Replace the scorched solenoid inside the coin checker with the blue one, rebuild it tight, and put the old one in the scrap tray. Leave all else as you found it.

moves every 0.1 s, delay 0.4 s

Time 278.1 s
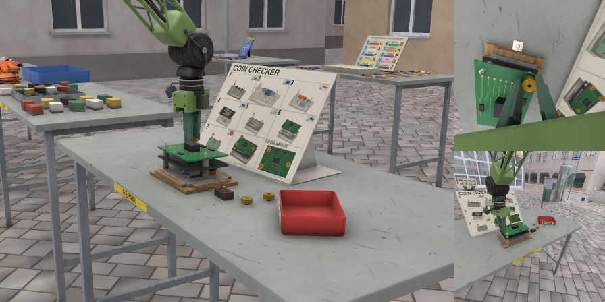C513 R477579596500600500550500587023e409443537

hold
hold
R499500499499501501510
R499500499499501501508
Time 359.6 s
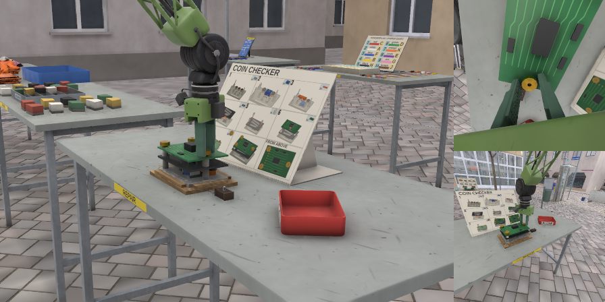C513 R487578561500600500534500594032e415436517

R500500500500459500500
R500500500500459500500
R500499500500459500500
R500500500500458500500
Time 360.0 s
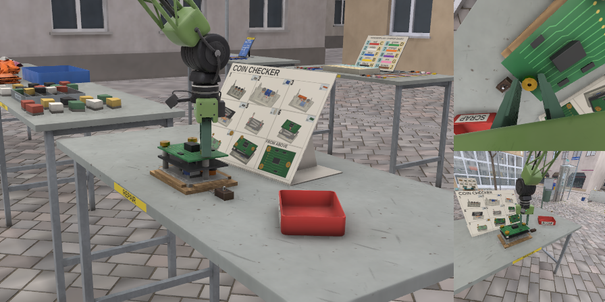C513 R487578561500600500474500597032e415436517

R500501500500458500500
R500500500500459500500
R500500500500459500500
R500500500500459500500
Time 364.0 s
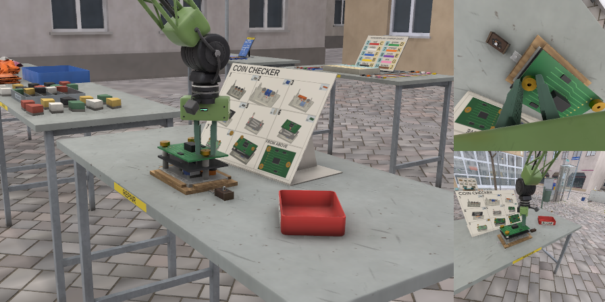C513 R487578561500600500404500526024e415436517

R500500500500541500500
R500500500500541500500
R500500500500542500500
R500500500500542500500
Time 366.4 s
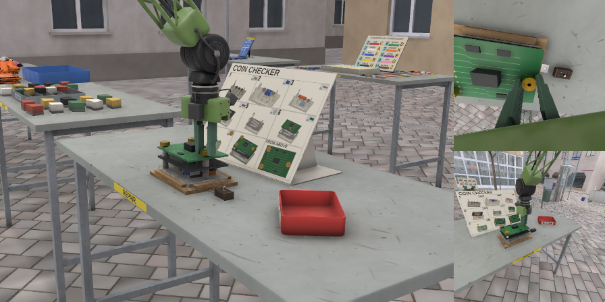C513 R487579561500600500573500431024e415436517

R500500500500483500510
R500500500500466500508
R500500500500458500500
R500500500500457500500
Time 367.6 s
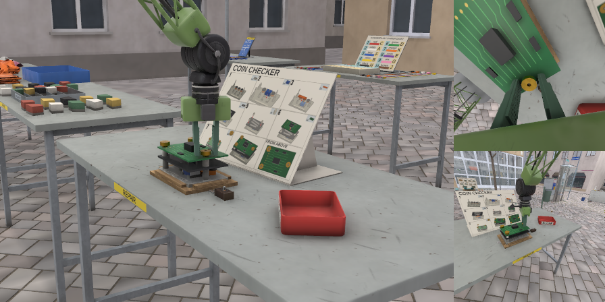C513 R487578561500600500594500533032e415436517

R500500500500458500500
R500500500500458500500
R500500500500458500500
R500500500500458500500
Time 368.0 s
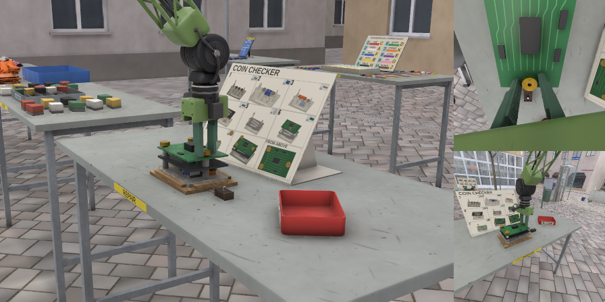C513 R487578561500600500557500582032e415436517

R500500500500458500500
R500500500500458500500
R500500500500458500500
R500500500500457500500
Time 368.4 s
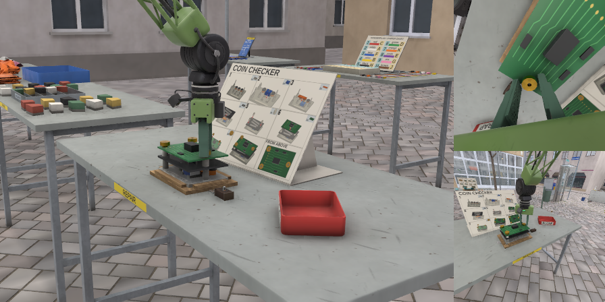C513 R487578561500600500498500600032e415436517

R500500500500457500500
R500500500500458500500
R500500500500458500500
R500500500500458500500
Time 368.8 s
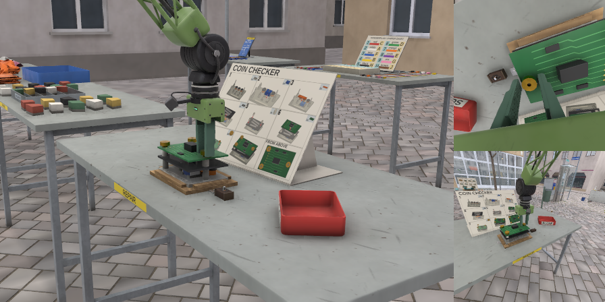C513 R487578561500600500440500580032e415436517

R500500500500458500500
R500500500500458500500
R500500500500458500500
R500500500500458500500
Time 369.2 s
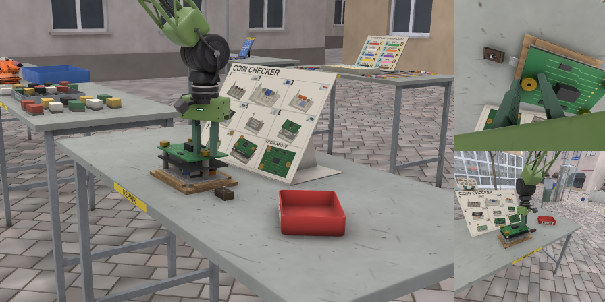C513 R487578561500600500405500530032e415436517

R500500500500458500500
R500500500500458500500
R500500500500457500500
R500500500500458500500
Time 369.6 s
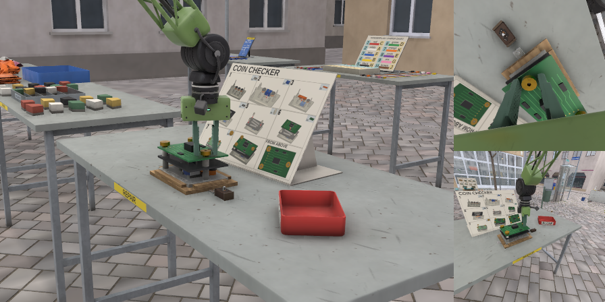C513 R487578561500600500405500469032e415436517

R500500500500459500500
R500500500500463500500
R500500500500477500500
hold
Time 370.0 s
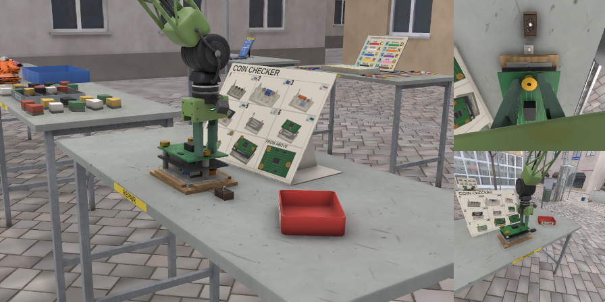C513 R487578561500600500441500419032e415436517

hold
R500500500500503500481
R500500500500517500500
R500500500500532500500
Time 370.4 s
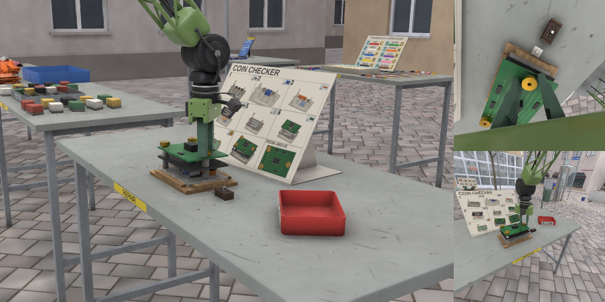C513 R487578561500600500473500404032e416436517

R500500500500540500500
R500500500500542500500
R500500500500542499500
R500500500500542500500
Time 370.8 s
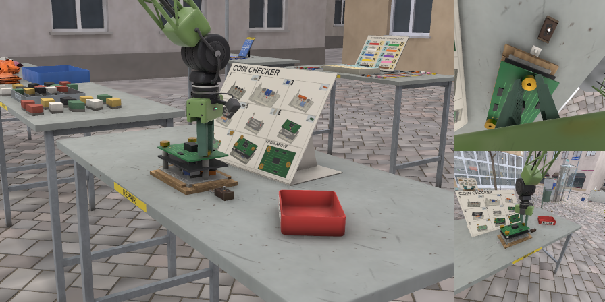C513 R487578561500600500451500413024e416436517

R500500500500542500500
R500500500500541500500
R500500500500542500500
R500500499500542500500
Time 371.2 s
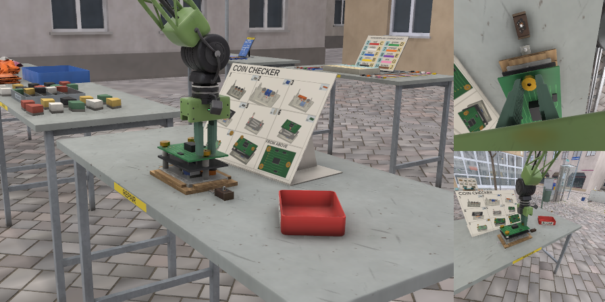C513 R487579561500600500409500458023e416436517

R500500499500542500500
R500500500500543500500
R500500500500543500500
R500500500500542500500
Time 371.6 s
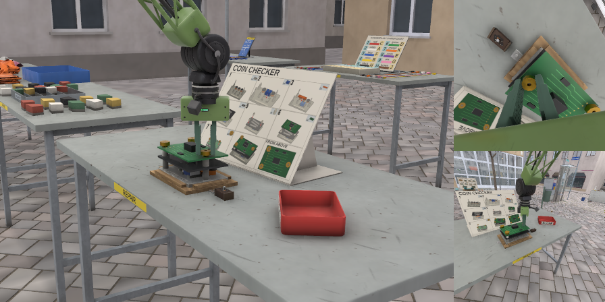C513 R487579561500600500402500518023e415436517

R500500500500541500500
R500500500500541500500
R500500500500542500500
R500500500500544500500
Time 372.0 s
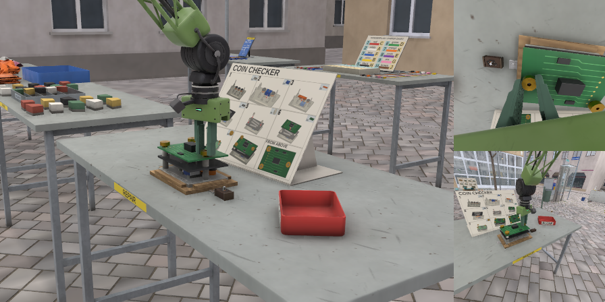C513 R487579561500600500430500572023e415436517

R500500499500544500500
R500500500500543500500
R500500500500543500500
R500500500500544500500
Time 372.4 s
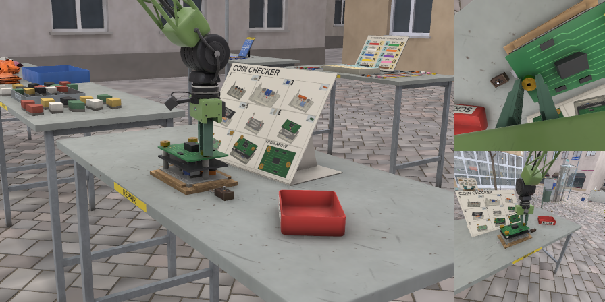C513 R487579561500600500483500599023e415436517

R500500500500540500500
R500500500500524500500
R500500500500509500500
hold
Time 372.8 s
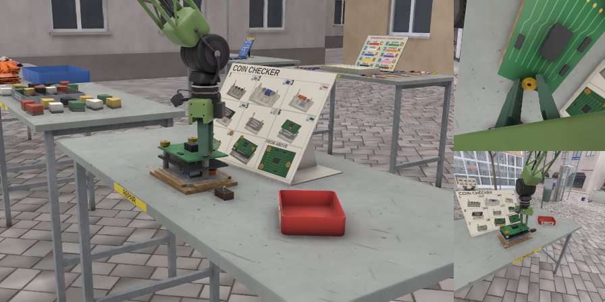C513 R487579561500600500543500590024e415436517

hold
R500500500500519500500
R500500500500535500500
R500500500500535500500
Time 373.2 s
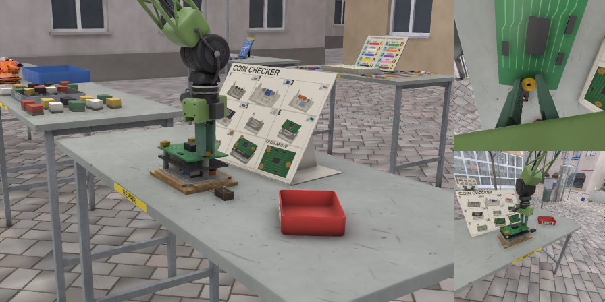C513 R487579561500600500560500580023e415436517

R500500500500519500500
hold
hold
R500500500500501500510
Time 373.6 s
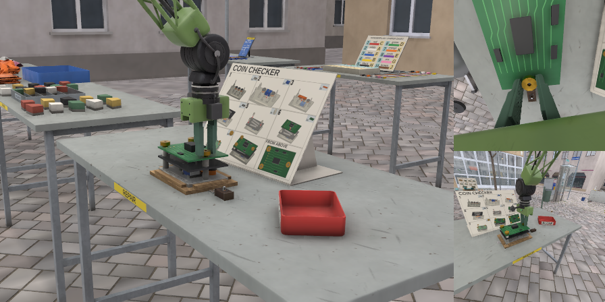C513 R487579561500600500584500554025e415436517

R500500500500501500508
hold
hold
R500500500500498500500
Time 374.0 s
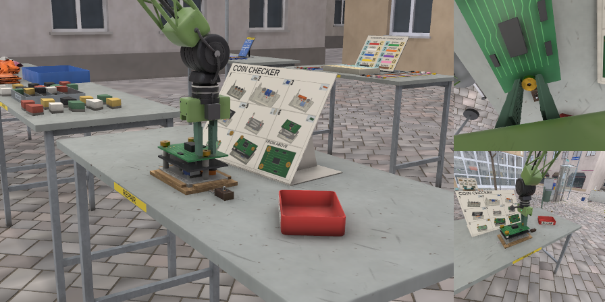C513 R487579561500600500587500549026e415436517

R500497500500485500500
R500494500500471500500
R500490500500463500500
R500487499500461500500
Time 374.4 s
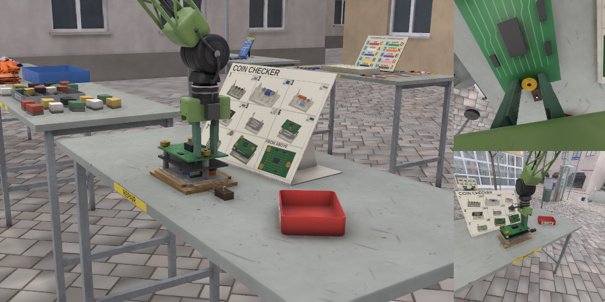C513 R487579561500600500587500550033e415436517

R502487496500461500500
R504489492500461500505
R508495487500461500500
R510498483500461500500
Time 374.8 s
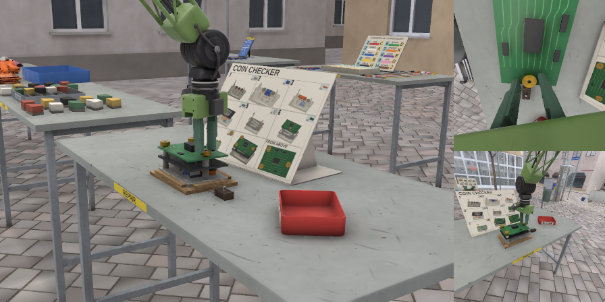C513 R487575561500600500553500585033e414434516

R511503481500460500500
R511506481500460500500
R511509481500461500500
R510512482500461500500
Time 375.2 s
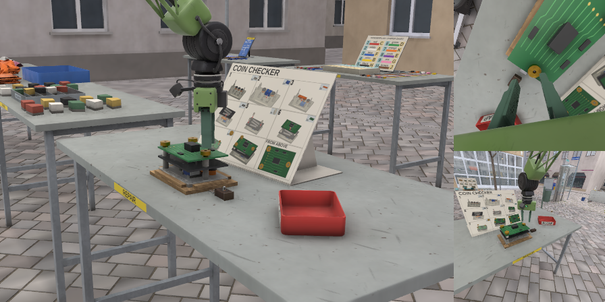C513 R490572556500600500498500600038e414433512

R509515484499461500500
R509517486499461500500
R507517489500461500500
R505517490500461500500
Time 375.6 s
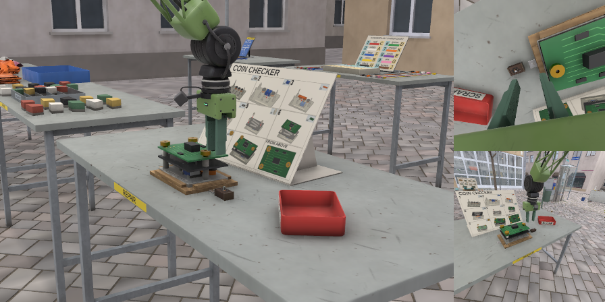C513 R494575548500600501443500582038e418435508

R504516493500461500500
R503515496500461500500
R501512498500461500500
R501510499500461500500
